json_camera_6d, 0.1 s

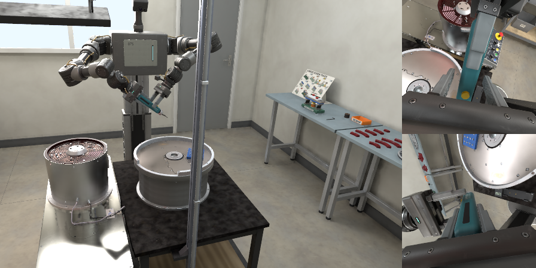R -308 -180 1722, 62 48 62, -60 80 -1, 34. L -277 -171 1748, -61 79 -1, -50 -38 78, 60. Base. Camera 1711, 6 -92 -39
{"right": {"position": [-0.308, -0.180, 1.722], "rotation": [0.494, 0.370, -0.787, -0.605, 0.796, -0.006], "gripper": 0.034}, "left": {"position": [-0.277, -0.171, 1.748], "rotation": [-0.618, -0.477, -0.625, -0.499, -0.376, 0.781], "gripper": 0.060}, "base": [0.000, 0.000, 0.000]}

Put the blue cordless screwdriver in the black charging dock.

{"right": {"position": [-0.308, -0.182, 1.722], "rotation": [0.495, 0.369, -0.787, -0.602, 0.798, -0.004], "gripper": 0.000}, "left": {"position": [-0.284, -0.164, 1.749], "rotation": [-0.617, -0.479, -0.625, -0.500, -0.374, 0.781], "gripper": 0.060}, "base": [0.000, 0.000, 0.000]}
